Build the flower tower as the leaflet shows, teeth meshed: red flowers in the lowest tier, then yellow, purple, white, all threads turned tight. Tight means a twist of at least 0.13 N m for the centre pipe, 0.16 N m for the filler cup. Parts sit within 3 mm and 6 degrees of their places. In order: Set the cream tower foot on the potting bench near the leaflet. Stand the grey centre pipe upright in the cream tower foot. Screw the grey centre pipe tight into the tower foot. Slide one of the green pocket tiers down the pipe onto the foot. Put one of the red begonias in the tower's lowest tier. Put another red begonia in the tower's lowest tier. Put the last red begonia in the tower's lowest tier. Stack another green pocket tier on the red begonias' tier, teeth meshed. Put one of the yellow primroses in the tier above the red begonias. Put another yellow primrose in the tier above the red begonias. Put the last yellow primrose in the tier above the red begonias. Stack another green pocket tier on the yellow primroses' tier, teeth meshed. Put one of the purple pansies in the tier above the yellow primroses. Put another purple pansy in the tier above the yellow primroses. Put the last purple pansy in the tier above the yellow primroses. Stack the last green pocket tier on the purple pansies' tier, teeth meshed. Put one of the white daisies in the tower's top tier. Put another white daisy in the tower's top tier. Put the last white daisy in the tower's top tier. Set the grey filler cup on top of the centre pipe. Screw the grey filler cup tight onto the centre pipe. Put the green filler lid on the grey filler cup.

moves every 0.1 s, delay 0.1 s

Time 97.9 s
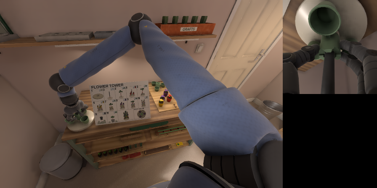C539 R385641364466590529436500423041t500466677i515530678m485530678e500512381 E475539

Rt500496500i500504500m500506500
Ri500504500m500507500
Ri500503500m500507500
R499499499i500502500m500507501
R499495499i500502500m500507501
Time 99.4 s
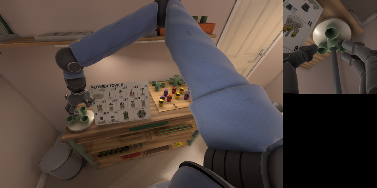C539 R411613355466592517439492421053t500462677i515537678m485538678e532494383 E475539

R548491508e559501506
R550495511500499500500e560505505
R550495512500499500500e562506502
R550495511500499500500e563506499
R551495511501499500500e565509497
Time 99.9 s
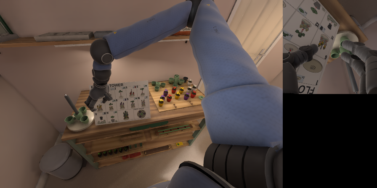C539 R436610360464592515440490420053t500462677i515537678m485538678e558495384 E475539

R550495511501499500500e565511494
R549496511501499500500e565513491
R549495510501499501500e565515486
R550495511e568517483
R551495511500499500500e567520479
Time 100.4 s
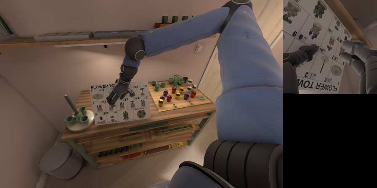C539 R467607368461590517442490419053t500462677i515537678m485538678e602502377 E475539

R550496510501499500500e566523476
R549496510501499500500e564526473
R549495510501499500500e562527469
R550496510e562530466
R549496510501499500500e558532463
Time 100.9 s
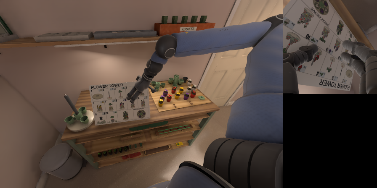C539 R492605374459590517444490417053t500462677i515537678m485538678e630513365 E475539

R549496510501499500500e555536461
R550496510501500500500e551539459
R551496510501500500500e547540457
R550495510501499500500e541539457
R550496511501499500500
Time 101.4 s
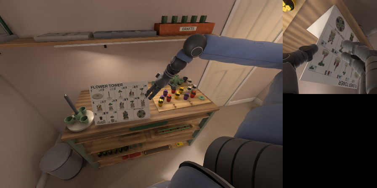C539 R520604380457588518446491416053t500462677i515537678m485538678e659533343 E475539

R549498511
R548499512501500500500
R548501514
R547504515501500500500
R545506518502500500500
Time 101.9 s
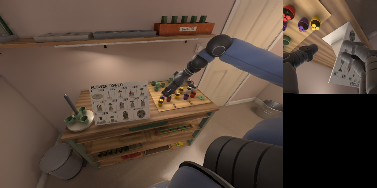C539 R547604387454587519448491415053t500462677i515537678m485538678e675555321 E475539

R545509520502500499500e510527474
R543511521502500499500e508527476
R542513522503501500500
R541515523503501499500
R541516524503501499500e504513484
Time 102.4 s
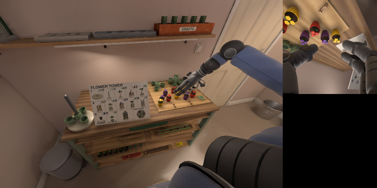C539 R572611399453586522448493415053t500462677i515537678m485538678e680570306 E475539

R541516526503501500500e503515485
R541517525503501500500e503512486
R541517525503501499500e503508487
R541516525504502499500e502506490
R541516525504502499500e501505494
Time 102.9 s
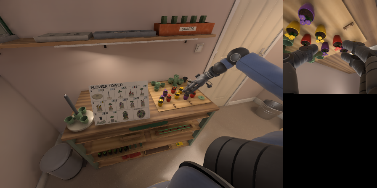C539 R595621414453584526448497415053t500462677i515537678m485538678e682576299 E475539

R541516525503501500500e501503495
R540516526503501500500e500500500
R539515524503501499500e500498501
R536513522503501499500e500497501
R529511517503501499500e500495503
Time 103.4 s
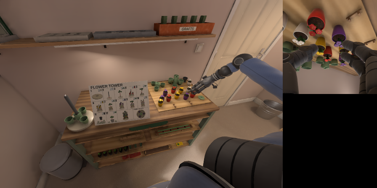C539 R617631428452582530447500415053t500462677i515537678m485538678e682576297 E475539

R520506512e501489501
R510501507e501489500
R502499502501501499500e501494499
R499497500501501500500e500500501
hold
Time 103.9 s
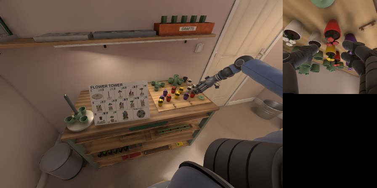C539 R625634433453582532446502416053t500462677i515537678m485538678e683572298 E475539

hold
R500499499
hold
hold
R500497499
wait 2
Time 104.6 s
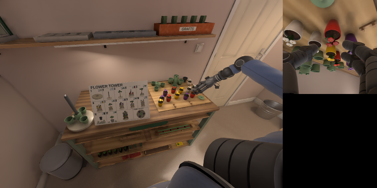C539 R625634433453582533446502416053t500462677i515537678m485538678e683573297 E475539

R499498499
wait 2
R498502499497499499500
R497506499494499498500t500501500
R496510500491498497500t500504499i500498500m500497500
R496514500489497497500t500502500e491472533
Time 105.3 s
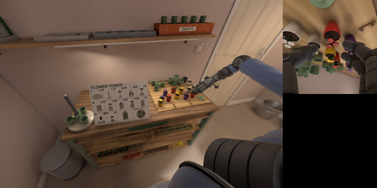C539 R625636433453584529447499415053t500462677i515537678m485538678e682571301 E475539

R496514500491498498500t500503500i500498500e492475528
R497512499494499498500t500499500e493487519
R499507498t500499500e496495509
R500503499
R500501498
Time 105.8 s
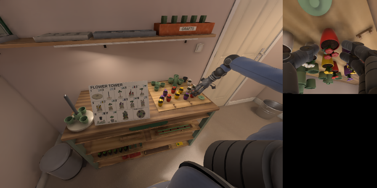C539 R624644433456588515449489414049t500464677i515535678m485535678e679562312 E475539

hold
hold
R499498499t500504500i500496500m500496500
Rt500505500i500495500m500495500
Rt500505500m500495500
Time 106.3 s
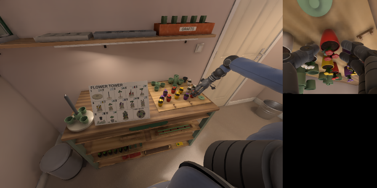C539 R624645433456588515449489414045t500466677i515533678m485533678e679562312 E475539

Rt500501500i500499500m500499500
Rt500504499i500497499m500498499
Rt500507498i500495499m500495499
Rt500509498i500493499m500494499
Rt500507498
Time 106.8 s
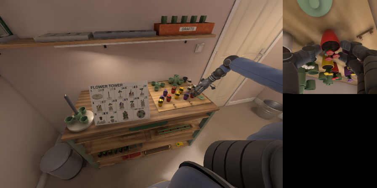C539 R624645433456588515449489414036t500470676i515532678m485526677e679562312 E475539

Rt500507498i500491498m500496499
Ri500491498
Rt500504499i500492498m500499500
R499496499501500500500t500503500i500493499m500502501
R499486496505500501500i500494499
R497476491508500502500t500503500
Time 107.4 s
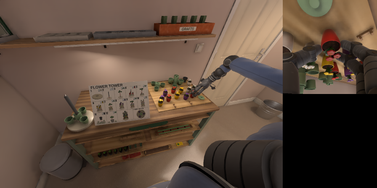C539 R623644433456588517449491414035t500470676i515532678m485524677e680563309 E475539

R490474477506499502500t500502499i500495499m500502500
R482476464502498501500i500496499m500502500
R478478457499497501500t500501499m500502500e506515476
R477479455498497501500t500502500i500495499e504516480
R477479454497497501500t500504499i500494499m500499500e504512479
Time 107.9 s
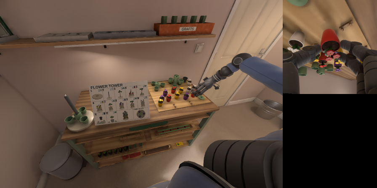C539 R616631417454586521452495413037t500469676i515531678m485526677e684572293 E475539

R477479454497496501500t500506499i500493499m500498500e503510483
R477479453497496501500e503506483
R477478454497496501500t500505499i500494499e505494480
R477479453496496501500t500503499i500495499m500501500e506487479
R476479454496496501500t500502499e506484479
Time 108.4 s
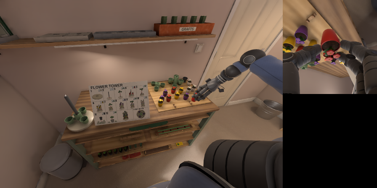C539 R603620391452586516456492410035t500470677i515531679m485525677e687573281 E475539

R475480459497496501500t500501500i500496499e504486485
R472481463497495501500m500502500e503487490
R467481470498494501500m500501500e501488502
R464483476498494500500t500503499i500496499e499490513
R459483483498493500500
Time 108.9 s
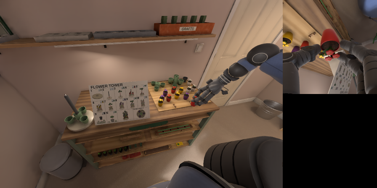C539 R590611373452587510462490408037t500469677i515531679m485527677e688567278 E475539

R455485488498492500500i500495499
R452486496498491499500t500503499m500499500
R448487501499489499500t500504499
R446488505500489499500
R447488505500490499500
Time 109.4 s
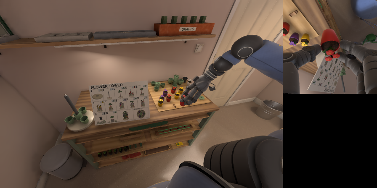C539 R563603368453588500479489403037t500469677i515531678m485526677e682557306 E475539

R446488505500490499500
R447488505500490499500
R446487505500490499500
R446487505500490499500t500503500e467480552
R447488505500490499500
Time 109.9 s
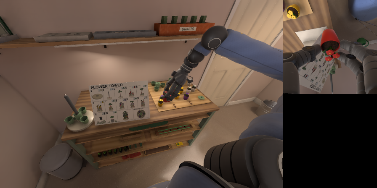C539 R533597371457590491498489401036t500470677i515531678m485526677e663545340 E475539

R447488504501490499500
R446489503501490500500t500502499i500496499m500501500e458479542
R447489502500490500500i500497499e459473536
R447488501500490500500e459466531
R446488500500490501500e456470529
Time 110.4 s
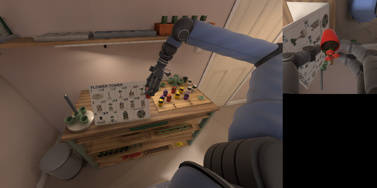C539 R507592373461591483515489402037t500469677i515531678m485526677e643533360 E475539

R447489499500491501500t500504499i500495499m500499500e455480528
R447491498500491501500t500505499i500494499e454485527
R446490497500490501500m500498500
R446490496499490502500m500499500
R447491495499491502500t500503499i500495499
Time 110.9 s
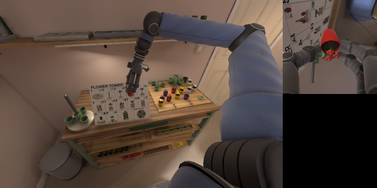C539 R477587373465591475534488407036t500470677i515531678m485526677e614519377 E475539

R447491494499491502500m500501500e451489517
R447490494500491502500t500502500i500496499
R447490494500491502500m500502500
R446491495499491502500
R446492495499491502500t500502499e446491508
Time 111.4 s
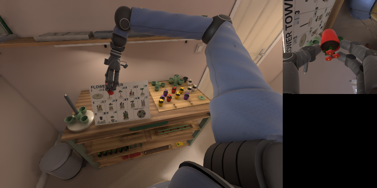C539 R448582370469589467551487415037t500469677i515531678m485526677e584513387 E475539

R447492495499491502500
R448492495500491502500
R450497496500491501500t500504499i500495499m500499500
R454504498500491501500t500505499i500494499m500498500
R458511500500491502500t500506499m500497500
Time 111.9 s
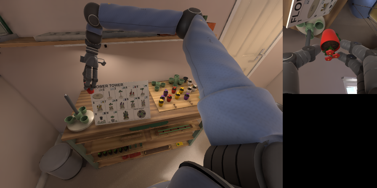C539 R419579368474588460566486426037t500469677i515531678m485527677e552507389 E475539

R462517502500492502500t500505499m500498500e456503498
R466524505501492501500t500504499m500499500e458504497
R470530506501492501500t500502499i500495498m500501500e460509497
R474538507502493501500t500501500i500496499m500502500
R477544509502493501500
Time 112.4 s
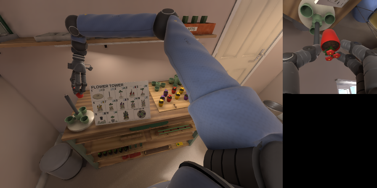C539 R399592371480587455578486439036t500470677i515531678m485525677e526509388 E475539

R479546510502493501500
R480546511502493501500t500503499i500496499
R481544510502493501500
R483539508502495500500
R488529506502496500500t500503499
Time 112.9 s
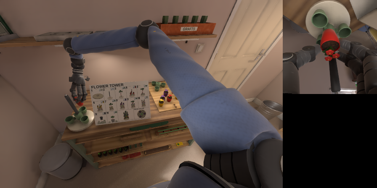C539 R387617377486587454587488451037t500469677i515531678m485527677e507519385 E475539

R493515503t500504499i500495499m500499500
R497506501
hold
R500499499501500500500
hold
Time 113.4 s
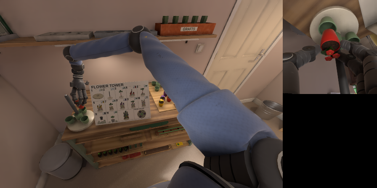C539 R384626379487588455588489454036t500469677i515531678m485526677e500523384 E475539

R499500498
R499504499t500503499
R499509499i500496499m500501500
R499516499501500500500
R499520499i500495499
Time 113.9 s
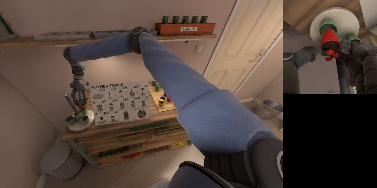C539 R383629379488588455588489454036t500469677i515531678m485526677e499524384 E475539

R499519499t500504499m500499500
R499515500i500494499
R500509499
R500506498
Ri500495499
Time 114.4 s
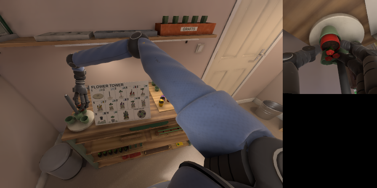C539 R383638379488589455588489455036t500469677i515531678m485525677e498530384 E475539

R501499499t500503499i500496499
Rt500501500i500499500
Rt500499500i500501500m500501500
Rt500498500i500502500m500502500
Rt500496500i500503500m500504500
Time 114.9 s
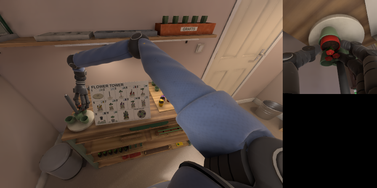C539 R383639379487589455588490454037t500469677i515532679m485525677e498530385 E475539

Rt500496500i500504500m500505500
Rt500496500m500508500
Rt500497500
Rm500506501
hold
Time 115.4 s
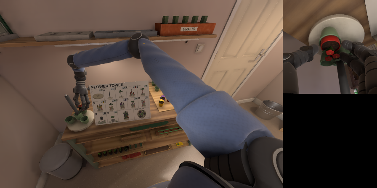C539 R383639379487589456588490454049t500463677i515536679m485533677e498530385 E475539

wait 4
R500500498
hold
hold
hold
R499492499t500499500i500501500
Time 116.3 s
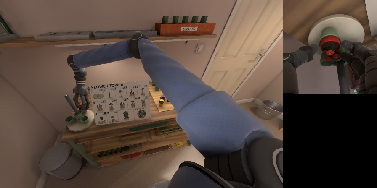C539 R384639379487589456588490454051t500463677i515536679m485536678e499530385 E475539

R499484499
R501472498501501498500
R503462498503502496500
R506454497505504494500e496464489
R510450497507507491500e494457485
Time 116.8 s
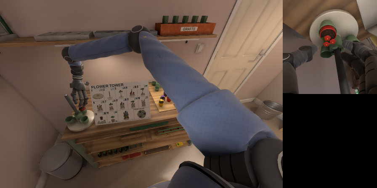C539 R385623379490591460586487451052t500462677i515537679m485536678e499518382 E475539

R512448498509508489500
R513448497509508488500
R515451497509509488500e486446469
R518456497508509489500e489438462
R523460496508508490500e495440462
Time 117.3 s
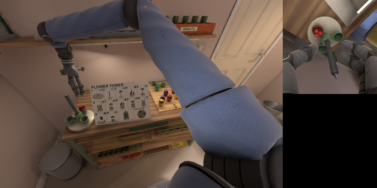C539 R393598379502597475574481436052t500462677i515537679m485536678e498496373 E475539

R528467496508508492500e504455473
R533475496508508493500
R538481496508508494500e521473489
R543487495507508495500e528472490
R547491492507508496500e536478496
